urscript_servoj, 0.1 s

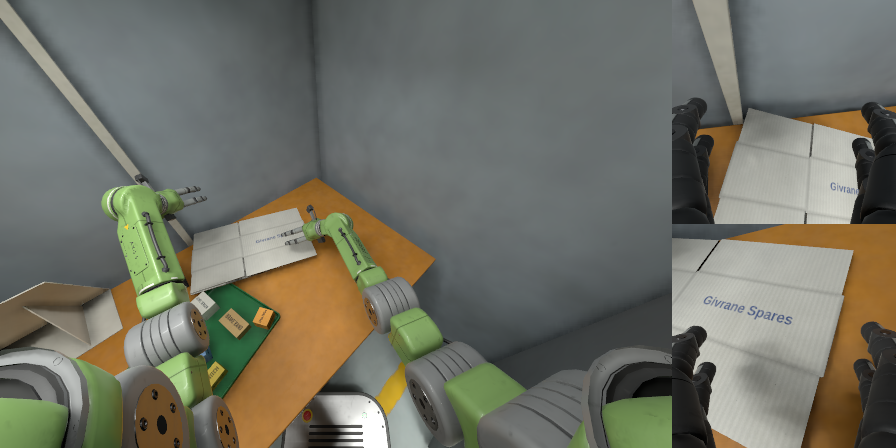R joints -20 26 31 27 48 -54 71, 700 140 78, 45 60 -66, 67 -72 -19, 126, tips 18 -74 147, 18 74 147, -18 74 147, -18 -74 147. L joints 32 -1 79 35 31 -78 115, 650 515 274, 70 27 -66, 51 -84 19, 126, tips 18 74 147, 18 -74 147, -18 -74 147, -18 74 147. Torso joints 713. Base. Head 0 48. Camera 113 1 778, 67 0 -74, 0 -100 0
servoj([-0.3554, 0.4613, 0.5481, 0.4701, 0.8420, -0.9377, 1.2402]) # right
rq_move(0) # right
set_thumb([0.018, -0.074, 0.147]) # right
set_index([0.018, 0.074, 0.147]) # right
set_middle([-0.018, 0.074, 0.147]) # right
set_ring([-0.018, -0.074, 0.147]) # right
servoj([0.5642, -0.0146, 1.3866, 0.6112, 0.5393, -1.3528, 2.0157]) # left
rq_move(0) # left
set_thumb([0.018, 0.074, 0.147]) # left
set_index([0.018, -0.074, 0.147]) # left
set_middle([-0.018, -0.074, 0.147]) # left
set_ring([-0.018, 0.074, 0.147]) # left
set_torso([0.713])
set_base([0.000, 0.000, 0.0000])
set_head([-0.0023, 0.8370])

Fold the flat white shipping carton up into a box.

servoj([-0.3602, 0.4678, 0.5423, 0.4659, 0.8383, -0.9312, 1.2408]) # right
servoj([0.5712, -0.0557, 1.3061, 0.6287, 0.5103, -1.2225, 1.9437]) # left
set_thumb([0.018, 0.075, 0.147]) # left
set_base([0.000, 0.000, -0.0001])
